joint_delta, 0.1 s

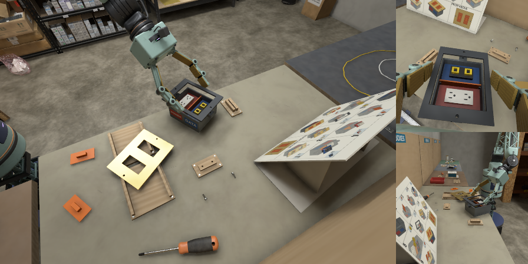R joints 11 46 107 -100 37 -36, 886 -365 104, 34 -67 -66, -89 -45 0, 135. Torso joints 140. Base. Camera 689 -809 570, 25 52 -82, 89 -45 -1

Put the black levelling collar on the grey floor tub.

R501504500493501507486 B500500500
